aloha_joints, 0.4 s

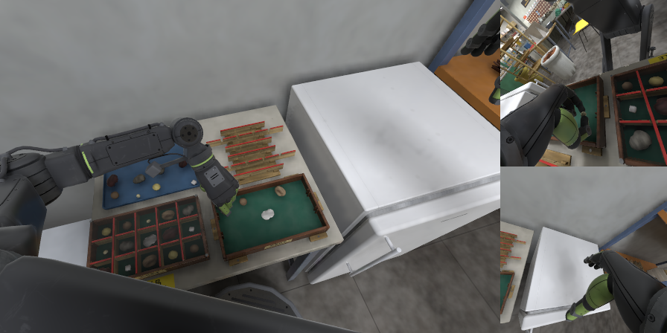R joints 95 58 -59 112 -105 98 -132, 471 -259 443, 0 0 -100, 100 0 0, 96, tips 15 -12 123, 21 106 124, 4 106 125, -13 107 122, -28 104 102. L joints 46 46 -68 99 98 -77 -84, 338 148 63, -2 -2 -100, 59 81 -3, 1, tips 17 -34 106, 18 -57 108, 6 -44 67, -10 -42 60, -22 -40 55. Torso joints 461. Base. Head 12 56. Camera 92 14 658, 54 11 -83, 20 -98 0
[0.796, 0.806, -1.187, 1.735, 1.703, -1.341, -1.468, 0.01, 0.017, -0.034, 0.106, 0.018, -0.057, 0.108, 0.006, -0.044, 0.067, -0.010, -0.042, 0.060, -0.022, -0.040, 0.055, 1.649, 1.011, -1.031, 1.955, -1.825, 1.718, -2.295, 1.00, 0.015, -0.012, 0.123, 0.021, 0.106, 0.124, 0.004, 0.106, 0.125, -0.013, 0.107, 0.122, -0.028, 0.104, 0.102, 0.461, 0.000, 0.000, 0.000, 0.204, 0.980]

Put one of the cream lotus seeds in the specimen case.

[0.752, 0.671, -1.269, 1.661, 1.608, -1.353, -1.582, 0.00, 0.017, -0.037, 0.106, 0.019, -0.055, 0.107, 0.006, -0.044, 0.067, -0.010, -0.042, 0.059, -0.022, -0.040, 0.055, 1.650, 1.010, -1.031, 1.956, -1.825, 1.718, -2.294, 1.00, 0.015, -0.012, 0.123, 0.021, 0.106, 0.124, 0.004, 0.106, 0.125, -0.013, 0.107, 0.122, -0.028, 0.104, 0.102, 0.461, 0.000, 0.000, 0.000, 0.204, 0.980]
